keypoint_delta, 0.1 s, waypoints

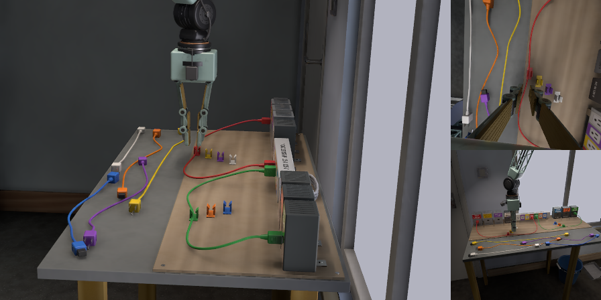R -76 461 1783, 1 100 0, 100 -1 -7, 20. Base. Camera 1330, 1 27 96, 100 -3 0

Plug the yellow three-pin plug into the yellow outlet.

R488489451483500500514501497 B500500500
